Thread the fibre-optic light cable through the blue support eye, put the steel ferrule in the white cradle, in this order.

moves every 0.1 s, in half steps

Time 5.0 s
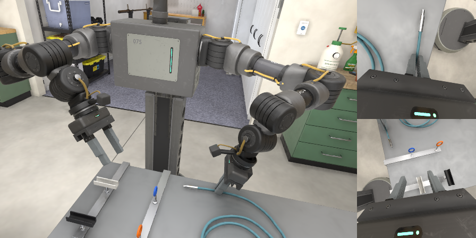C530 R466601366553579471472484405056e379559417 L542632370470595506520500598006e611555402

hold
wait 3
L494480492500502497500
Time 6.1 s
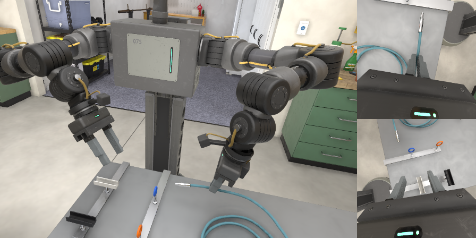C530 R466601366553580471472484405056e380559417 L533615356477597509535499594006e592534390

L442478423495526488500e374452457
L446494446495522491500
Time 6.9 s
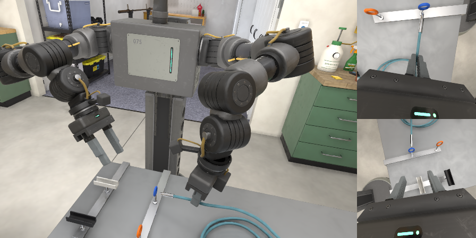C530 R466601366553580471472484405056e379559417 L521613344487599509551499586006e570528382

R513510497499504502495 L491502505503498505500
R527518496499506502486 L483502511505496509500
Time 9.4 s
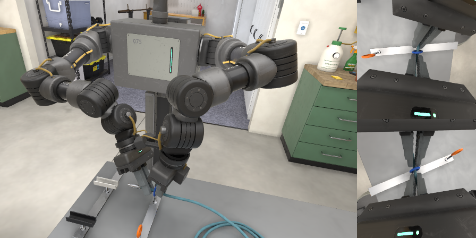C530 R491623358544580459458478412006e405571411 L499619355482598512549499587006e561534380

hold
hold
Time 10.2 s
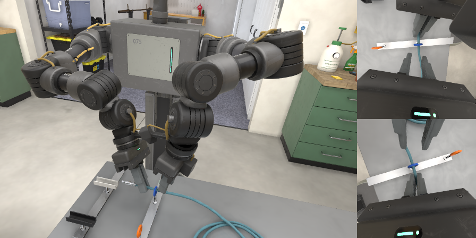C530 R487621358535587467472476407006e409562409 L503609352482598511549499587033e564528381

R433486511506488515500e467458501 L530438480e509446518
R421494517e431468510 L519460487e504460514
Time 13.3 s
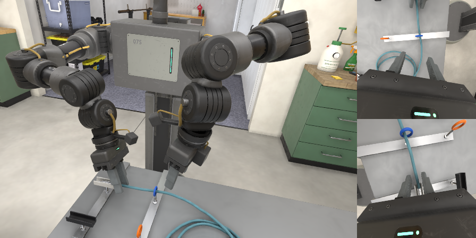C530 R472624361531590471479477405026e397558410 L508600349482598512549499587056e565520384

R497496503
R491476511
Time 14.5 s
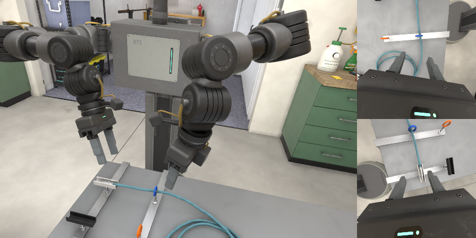C530 R461606371531591471479477405056e384542415 L508600349482598512549499587056e565520384

hold
hold
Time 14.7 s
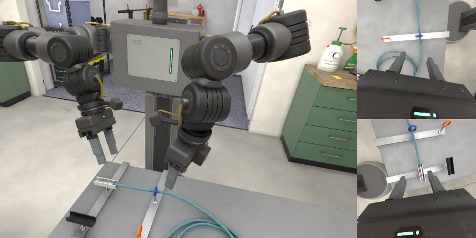C530 R461606371531591471479477405056e384542415 L508600349482598512549499587056e565520384

hold
hold
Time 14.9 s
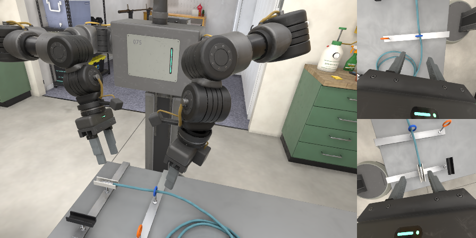C530 R461606371531591471479477405056e384542415 L508600349482598512549499587056e565520384

hold
hold
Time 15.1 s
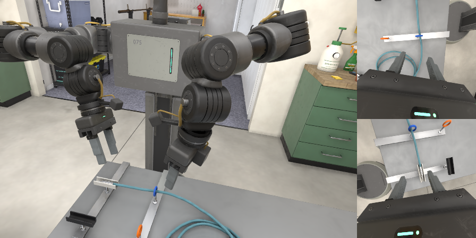C530 R461606371531591471479477405056e384542415 L508600349482598512549499587056e565520384

hold
hold
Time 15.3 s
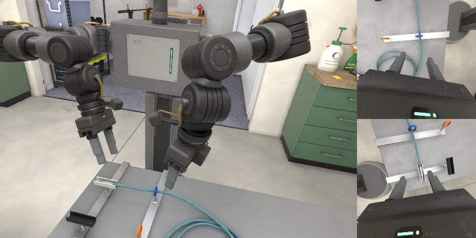C530 R461606371531591471479477405056e384542415 L508600349482598512549499587056e565520384

done
